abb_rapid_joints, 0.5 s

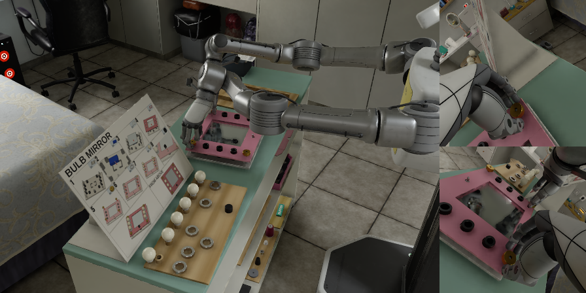R joints 76 21 -35 41 88 -89 -68, 783 -82 882, 0 0 -100, -12 99 0, 27, tips 15 29 134, 25 72 135, 6 73 135, -11 43 70. L joints 86 26 -84 66 69 -107 138, 769 146 881, 1 0 -100, -12 -99 0, 28, tips 15 -29 134, 26 -73 135, 7 -73 136, -11 -44 70. Torso joints 629. Base. Camera 242 1255 1740, 29 -76 -59, -93 -36 -1
T_ROB_R: MoveAbsJ [76.2,20.7,-35.4,41.2,88.4,-89.4,-67.9], vmax, fine, tool0;
T_ROB_R: g_MoveTo 27.1;
T_ROB_R: Set_thumb [15.1,29.2,133.7];
T_ROB_R: Set_index [25.5,72.1,135.5];
T_ROB_R: Set_middle [6.2,72.9,135.4];
T_ROB_R: Set_ring [-10.6,43.1,70.0];
T_ROB_L: MoveAbsJ [86.1,25.8,-83.8,66.0,69.0,-107.2,138.3], vmax, fine, tool0;
T_ROB_L: g_MoveTo 28.2;
T_ROB_L: Set_thumb [15.0,-28.5,134.0];
T_ROB_L: Set_index [25.8,-72.9,135.5];
T_ROB_L: Set_middle [7.0,-73.0,135.7];
T_ROB_L: Set_ring [-10.6,-43.5,70.1];
Set_torso [629.3];
Set_base [0.0,0.0,0.0];

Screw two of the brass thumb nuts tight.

T_ROB_R: MoveAbsJ [75.3,21.3,-35.2,43.3,88.3,-88.9,-66.5], vmax, fine, tool0;
T_ROB_R: g_MoveTo 18.5;
T_ROB_R: Set_thumb [16.1,33.2,134.8];
T_ROB_R: Set_index [25.5,67.1,135.5];
T_ROB_R: Set_middle [7.2,67.9,135.4];
T_ROB_R: Set_ring [-10.7,43.1,71.7];
T_ROB_L: MoveAbsJ [86.0,25.5,-84.0,65.4,68.8,-106.9,138.0], vmax, fine, tool0;
T_ROB_L: g_MoveTo 18.5;
T_ROB_L: Set_thumb [15.9,-32.5,134.0];
T_ROB_L: Set_index [25.8,-68.0,135.5];
T_ROB_L: Set_middle [7.0,-67.0,134.7];
T_ROB_L: Set_ring [-10.6,-43.5,71.5];
Set_base [0.0,0.1,0.0];
